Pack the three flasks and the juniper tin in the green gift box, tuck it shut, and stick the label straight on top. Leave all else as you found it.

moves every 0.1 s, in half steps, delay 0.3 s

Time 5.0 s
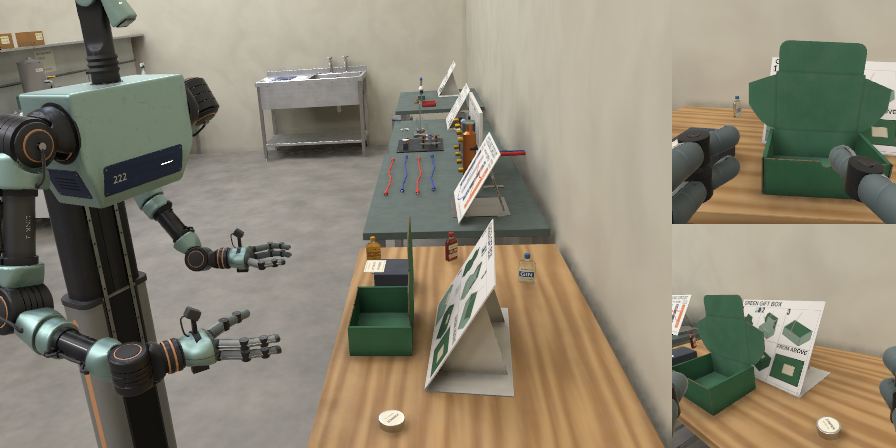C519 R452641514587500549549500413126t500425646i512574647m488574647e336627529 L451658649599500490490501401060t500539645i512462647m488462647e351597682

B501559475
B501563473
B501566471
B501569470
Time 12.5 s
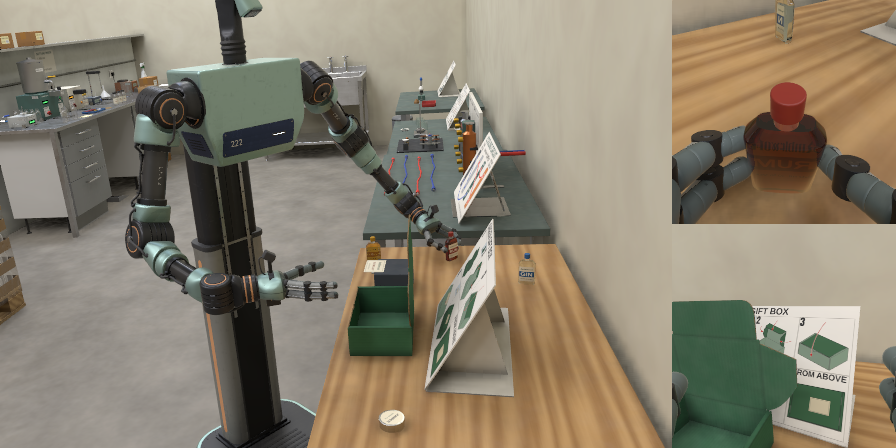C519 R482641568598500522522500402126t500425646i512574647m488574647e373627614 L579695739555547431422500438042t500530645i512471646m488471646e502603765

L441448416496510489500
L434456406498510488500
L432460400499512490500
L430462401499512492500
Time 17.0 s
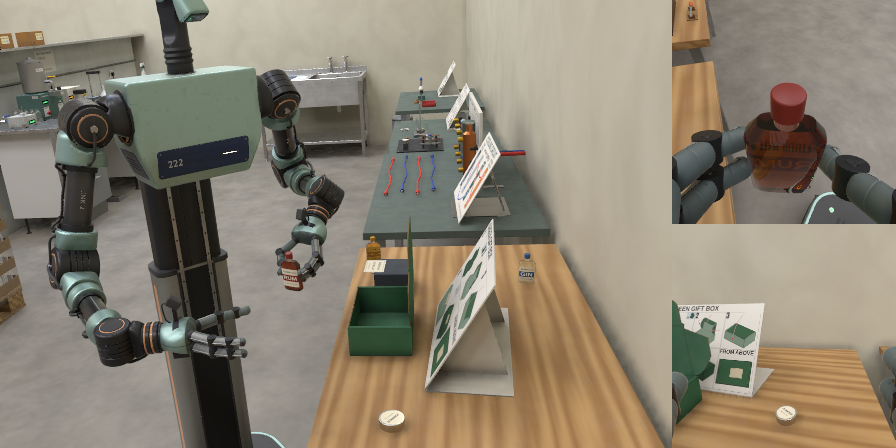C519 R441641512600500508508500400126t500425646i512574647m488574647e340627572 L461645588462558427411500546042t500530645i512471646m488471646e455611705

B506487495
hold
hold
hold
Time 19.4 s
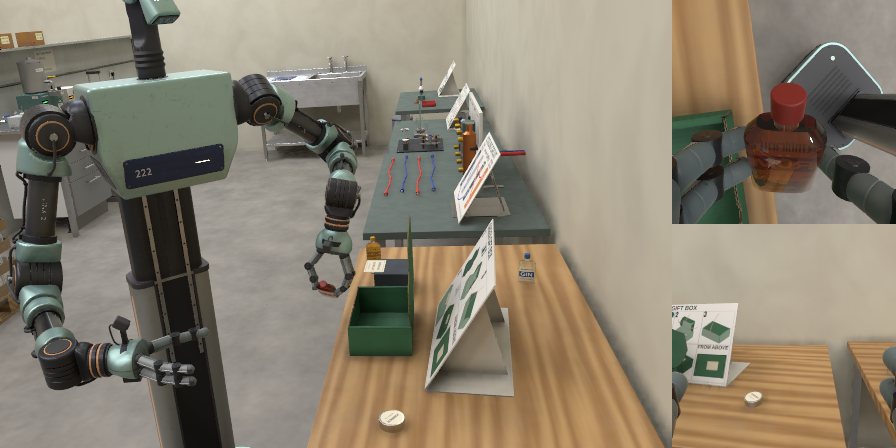C519 R426641495600500504504500400126t500425646i512574647m488574647e328627559 L484662603480598490405483526042t500530645i512471646m488471646e492592687

L567526573539478484500
L566526571534480484500
L552524558527482487500
L534516541519488490500
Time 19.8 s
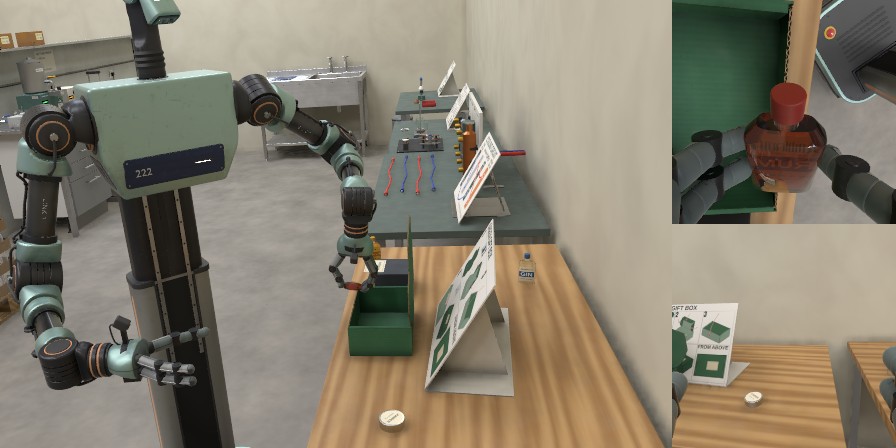C519 R426641495600500504504500400126t500425646i512574647m488574647e328627560 L498668617490598515401488510042t500530645i512471646m488471646e493593685

L517508523511494494500
hold
L496498502502500499500
hold
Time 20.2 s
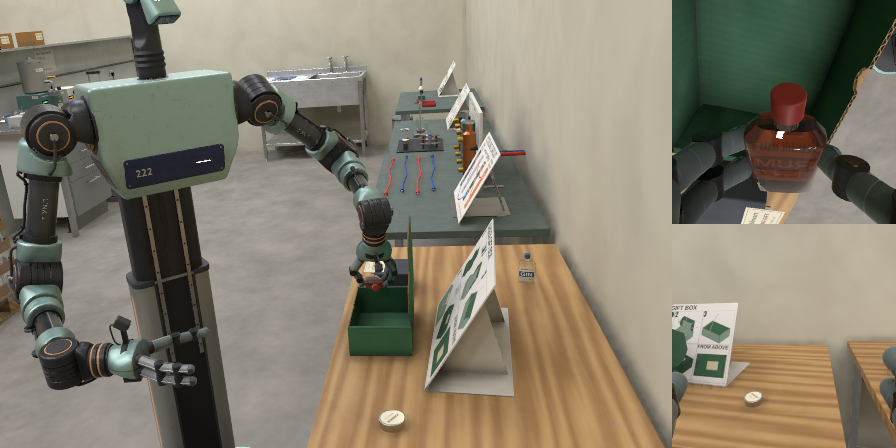C519 R426641495600500504504500400126t500425646i512574647m488574647e328627559 L512674632496593537400499493042t500530645i512471646m488471646e491597683

hold
hold
hold
hold
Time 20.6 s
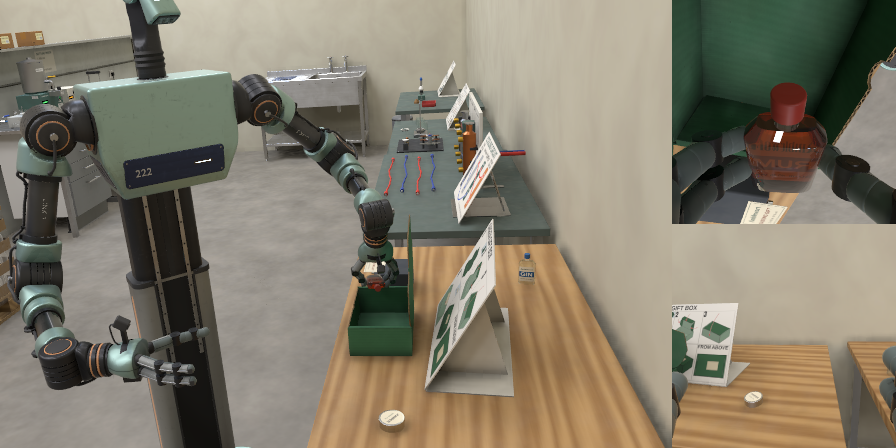C519 R426641495600500504504500400126t500425646i512574647m488574647e328627560 L512674633497592539400500492042t500530645i512471646m488471646e490598683

L497496499
hold
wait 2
L504516500
L511534499
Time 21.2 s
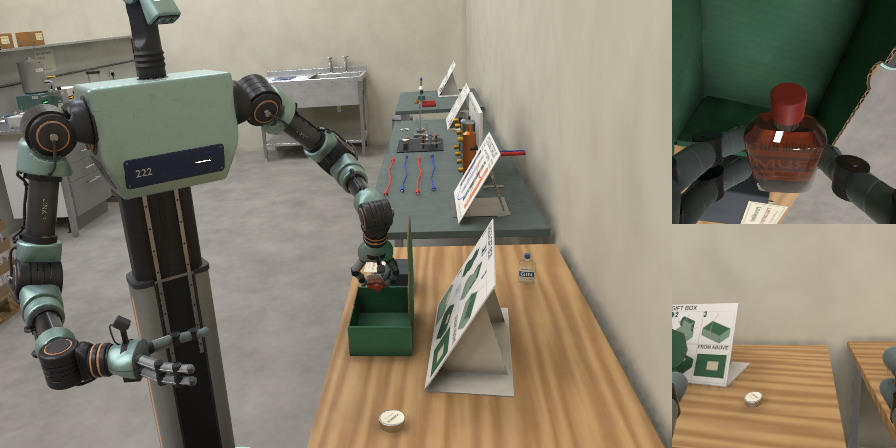C519 R426641495600500504504500400126t500425646i512574647m488574647e328627560 L512674633497592539400500492042t500530645i512471646m488471646e490598683

L514554497499500498500
L516568496
L508574498
L504572500
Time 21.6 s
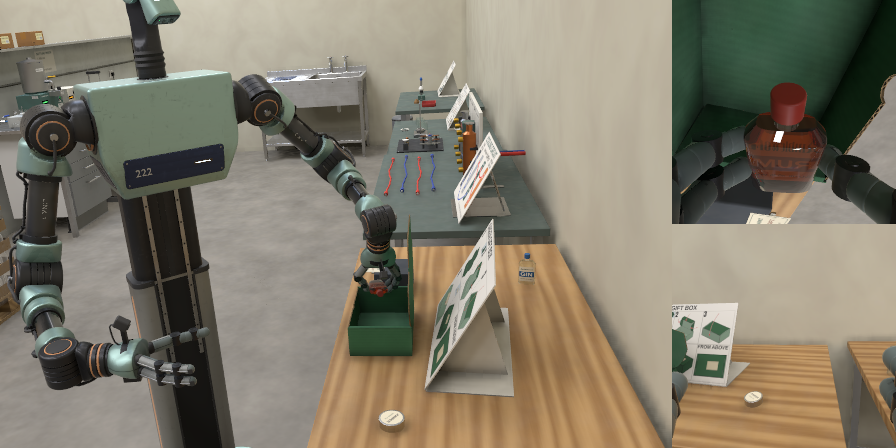C519 R426641495600500504504500400126t500425646i512574647m488574647e328627559 L514679633497592539400500492042t500530645i512471646m488471646e487602681

L500556500499500498500
L498542501
L498526501
L500512500
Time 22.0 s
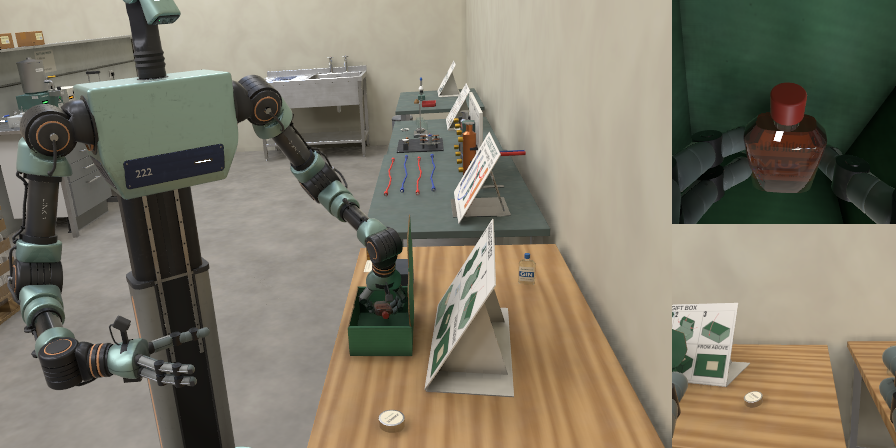C519 R426641495600500504504500400126t500425646i512574647m488574647e328627559 L516694632497592539400500492042t500530645i512471646m488471646e479613673

L498504501
L498502501
hold
hold
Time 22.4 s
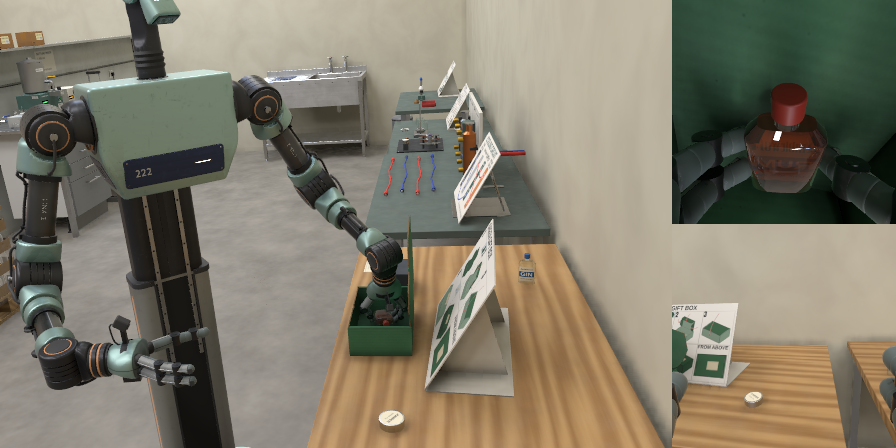C519 R426641495600500504504500400126t500425646i512574647m488574647e328627560 L517700632497592539400501492042t500530645i512472646m488471646e476617669

L500498500500500500500i500511498
hold
hold
hold
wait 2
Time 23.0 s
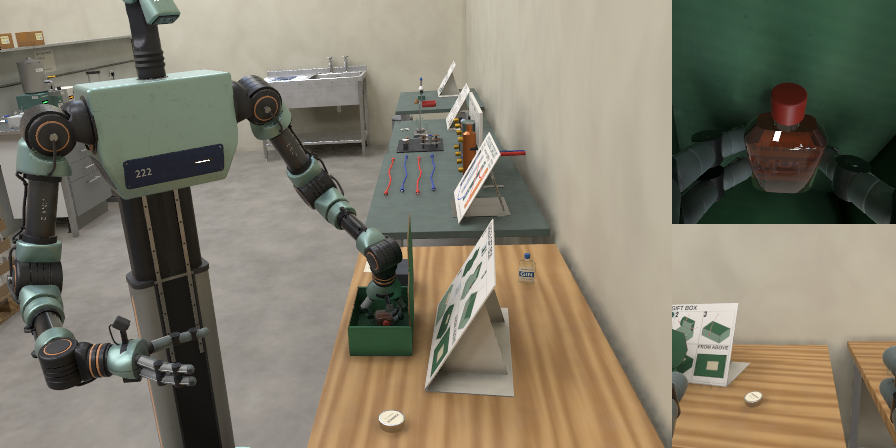C519 R426641495600500504504500400126t500425646i512574647m488574647e328627559 L517700632498592539400501492042t500530645i512471646m488471646e476617669

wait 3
Lt500492498i500506499m500506499
Lt500501500i500501500m500501500
Lt500502500i500498500m500498500
Lt500502500i500497500m500497500
Lt500502500i500495500m500496500
Lt500505500i500493500m500494500
Li500493500
Li500493500
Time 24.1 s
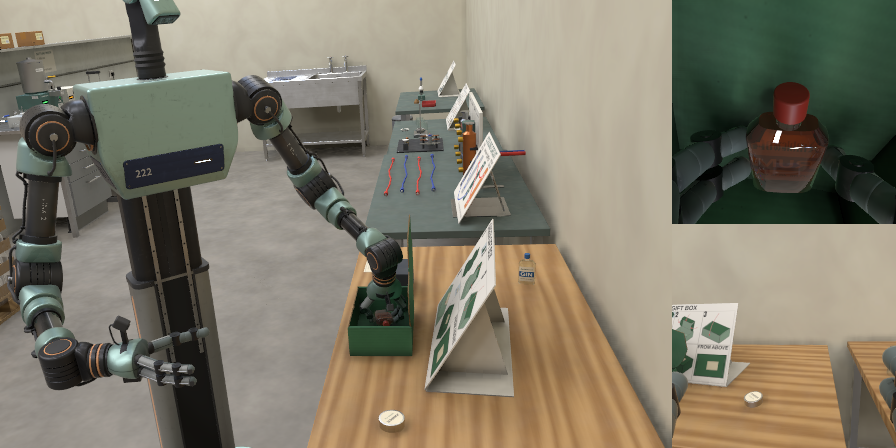C519 R426641495600500504504500400126t500425646i512574647m488574647e328627559 L517700632498592539400501492046t500533645i512470646m488470647e476617669

Li500495501
hold
L498494501
L496486502
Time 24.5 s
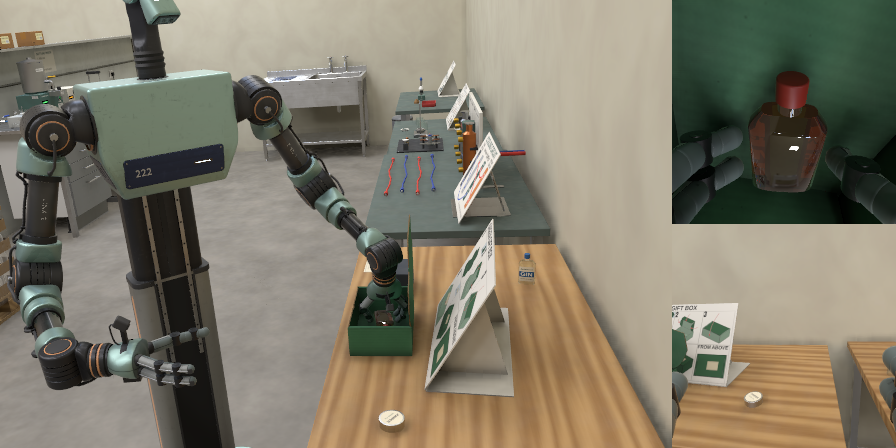C519 R426641495600500504504500400126t500425646i512574647m488574647e328627560 L517700632498592539400501492056t500537645i512464646m488464647e476617669

L496462502499500503500i500501500
L496426502i500502500
L488400502i500503500
L471396502500500500500
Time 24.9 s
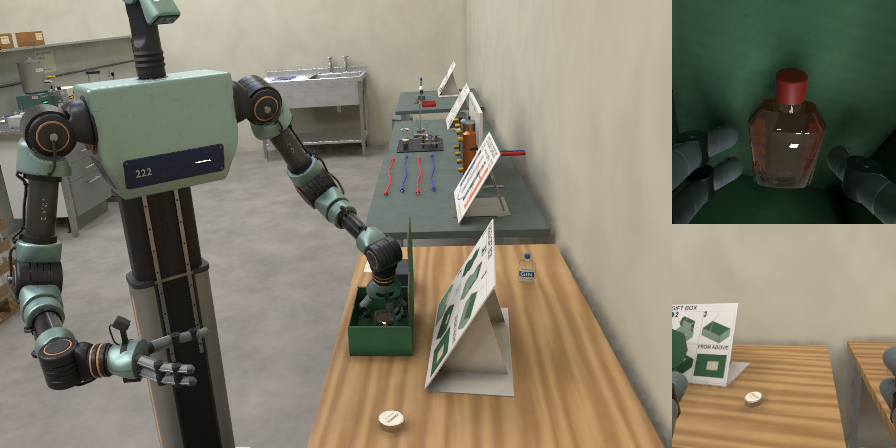C519 R426641495600500504504500400126t500425646i512574647m488574647e328627560 L517699632498592539400501492058t500538645i512461647m488464646e476616670

L463416477494506501500t500505500i500496500m500494500
L465450435485518501500
L474478401479524502500
L479494386476526502500
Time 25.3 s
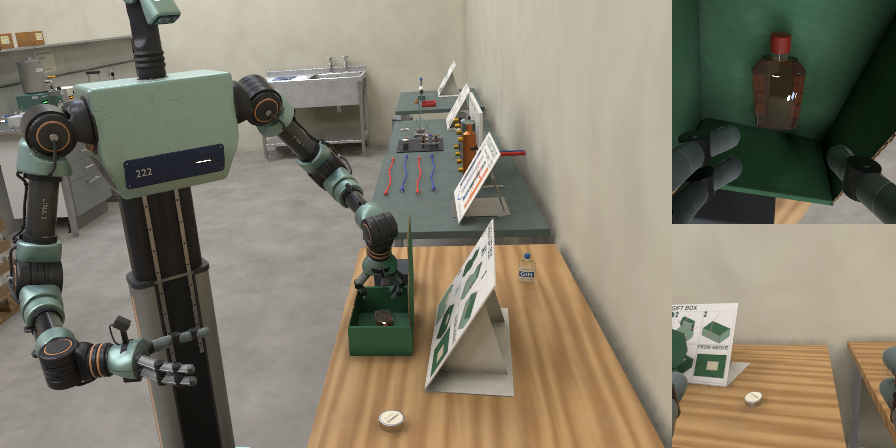C519 R426641495600500504504500400126t500425646i512574647m488574647e328627560 L514680632498592538400501492057t500538645i512463647m488464647e485604680

L484502386478526501500t500501500
L487506387477526499500
L490508389479524500500
L494508387479524500500
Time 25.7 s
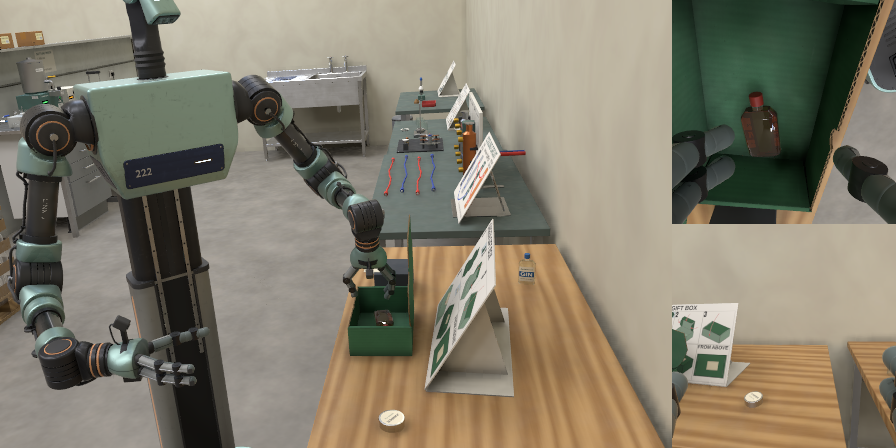C519 R426641495600500504504500400126t500425646i512574647m488574647e328627560 L509674616501596527400499506066t500542645i512459647m488459647e479613673

L499508389480524502500
L505510391482522505500
L512510387483522507500
L517512388484520509500
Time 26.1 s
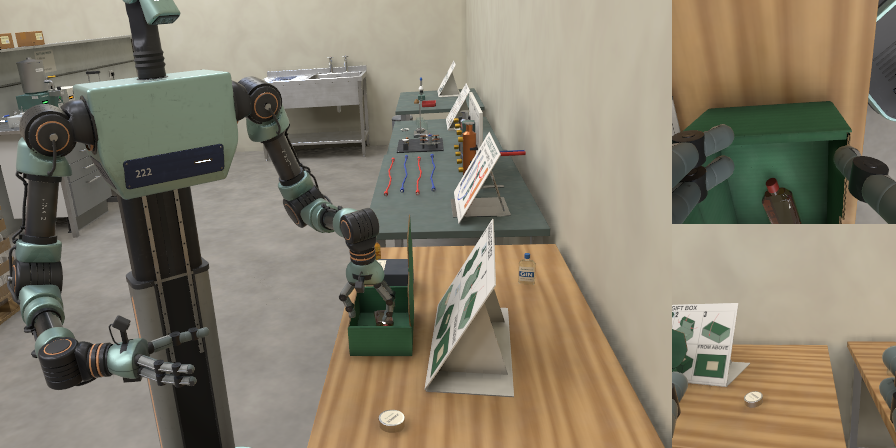C519 R426641495600500504504500400126t500425646i512574647m488574647e328627560 L506676590504599510403501525067t500543645i512458647m488458646e468625653

L520512389484520509500
L524512389483520511500
L525512391483518511500
L527514390483518511500
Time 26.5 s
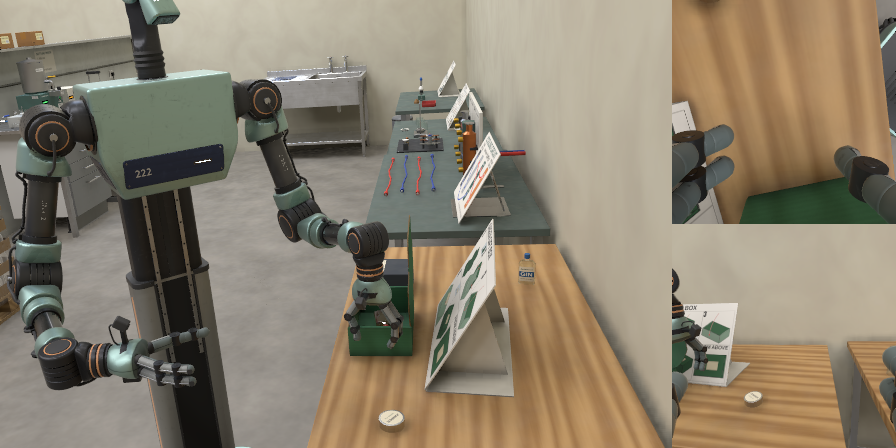C519 R426641494600500504504500400126t500425646i512574647m488574647e328627560 L509679562499600496409501542067t500543645i512458647m488458646e467627632

L525512407486516508500
L519510426487512505500
L510506456490508503500
L503500485
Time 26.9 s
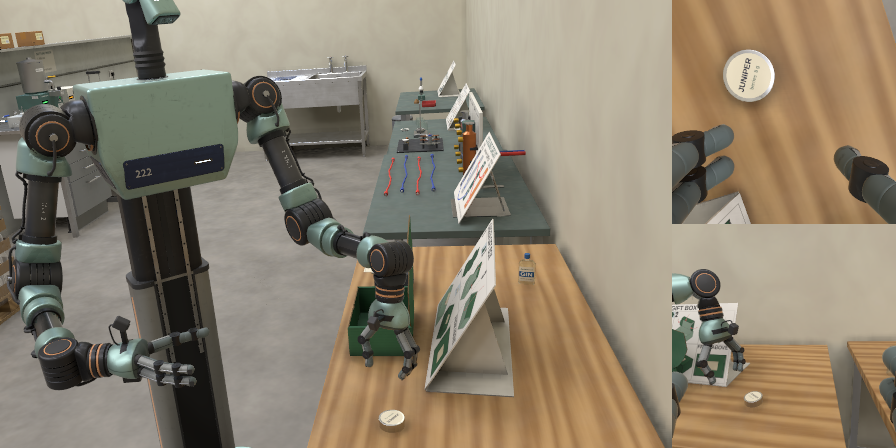C519 R426641495600500504504500400126t500425646i512574647m488574647e327627560 L514682537489598486417499555067t500543645i512458647m488458646e475621611

hold
L500498504
hold
L498506501
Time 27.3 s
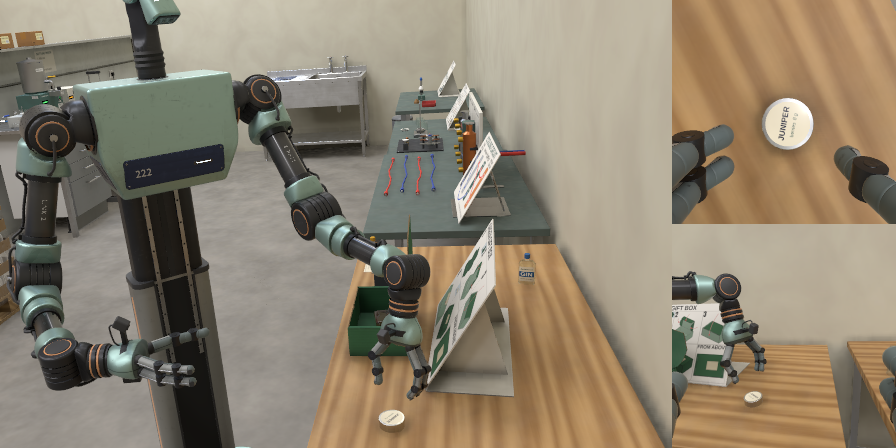C519 R426641494600500504504500400126t500425646i512574647m488574647e327627560 L517684526485597481421500561067t500543645i512458647m488458646e479615601

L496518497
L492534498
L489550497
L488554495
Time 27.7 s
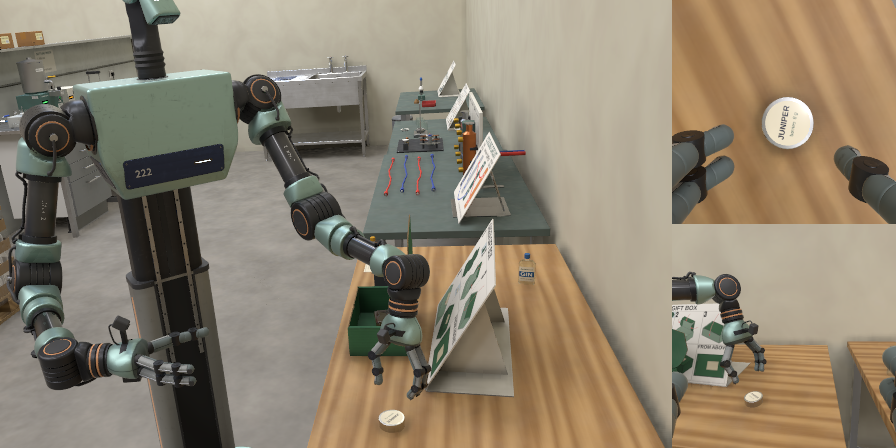C519 R426641495600500504504500400126t500425646i512574647m488574647e327627560 L517684526485597480420500561067t500543645i512458647m488458646e479615601

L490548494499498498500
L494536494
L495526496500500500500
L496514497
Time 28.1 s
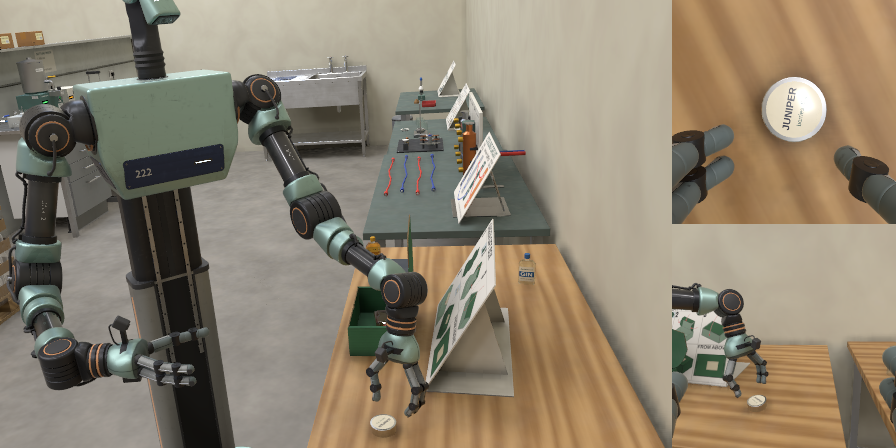C519 R426641495600500504504500400126t500425646i512574647m488574647e327627560 L515695525485597481420500561067t500543645i512458647m488458646e479613597

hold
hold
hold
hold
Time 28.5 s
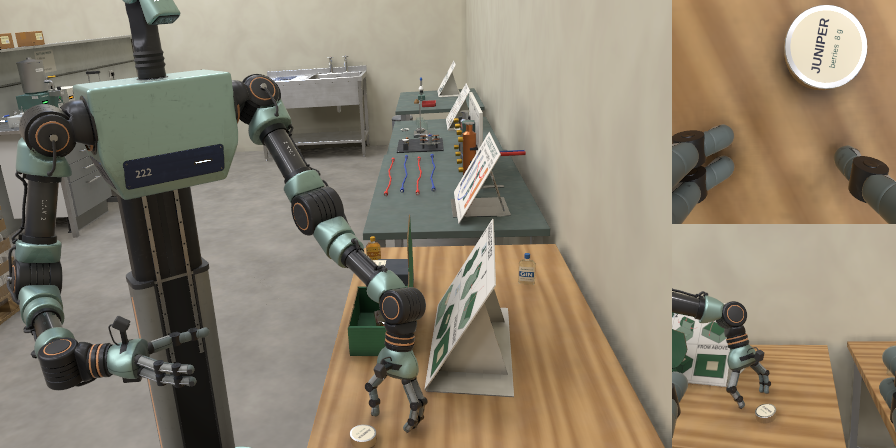C519 R426641494600500504504500400126t500425646i512574647m488574647e327627560 L514701523486597481420500560067t500543645i512458647m488458646e480609592

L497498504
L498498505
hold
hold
